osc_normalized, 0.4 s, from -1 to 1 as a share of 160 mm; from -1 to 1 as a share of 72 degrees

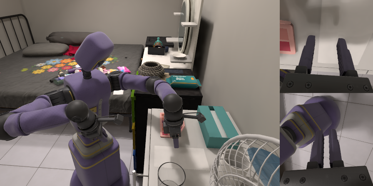R 364 -86 86, -5 42 -90, 82 -50 -28, 8. L 522 133 47, 11 12 -99, 69 -72 -1, 33. Camera 806 -287 548, -66 56 -51, 65 76 0

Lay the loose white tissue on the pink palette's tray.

[0.010, -0.040, -0.014, 0.015, 0.040, -0.181, 1.00, 0.092, -0.024, -0.111, 0.002, 0.002, 0.012, 0.03]
